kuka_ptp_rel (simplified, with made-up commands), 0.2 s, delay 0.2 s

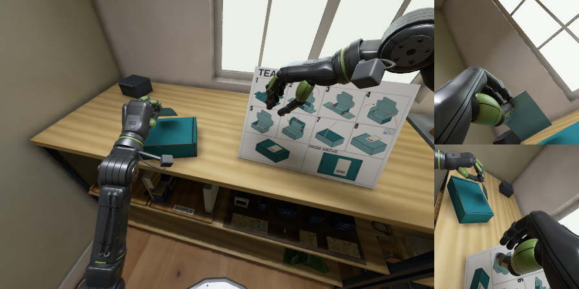R joints 108 64 -81 116 101 -57 9, 455 -163 1097, 19 19 -96, 66 70 27, 13, tips 15 33 124, 21 61 125, 4 61 125, -13 62 122, -27 64 109. L joints 15 7 -7 124 0 -32 9, 565 162 1031, 92 -12 -37, -37 5 -93, 0, tips 16 -43 123, 21 -53 125, 1 -51 124, -12 -43 120, -27 -49 109. Torso joints 347. Base. Camera 104 -5 1320, 72 -3 -70, -4 -100 0

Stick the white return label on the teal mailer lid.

R: PTP_REL {A1 -1.01, A2 -7.65, A3 0.04, A4 -4.63, A5 -1.92, A6 1.35, A7 0.99}
L: PTP_REL {A1 -1.03, A2 -0.17, A3 -0.03, A4 0.05, A5 -0.30, A6 0.96, A7 -0.06}
L: SET_thumb({thumb_x -0.5, thumb_y 9.4, thumb_z 2.2})
L: SET_index({index_x 0.7, index_y -8.9, index_z 2.3})
L: SET_middle({middle_x -1.5, middle_y -7.2, middle_z 1.3})
L: SET_ring({ring_x 0.0, ring_y -2.9, ring_z 0.0})
L: SET_little({little_x 0.0, little_y -4.1, little_z 0.0})
